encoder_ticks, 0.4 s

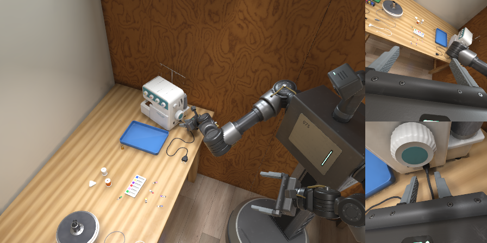R joints 69 -6 128 109 -6 -44 99, 370 -641 57, 29 -71 -64, -93 -38 0, 36. L joints 95 45 -58 136 -63 -7 -33, 473 88 486, 45 -74 -51, -71 -64 29, 110. Torso joints 812. Base. Camera 958 385 1337, -34 -59 -73, -89 45 4
2829,1979,3503,3286,1980,1548,3178,36,3128,2565,1387,3597,1329,1969,1675,110,812,0,0,2048

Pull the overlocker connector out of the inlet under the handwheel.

2798,2004,3448,3233,2036,1560,3170,36,3129,2564,1387,3596,1328,1970,1676,110,812,0,0,2048
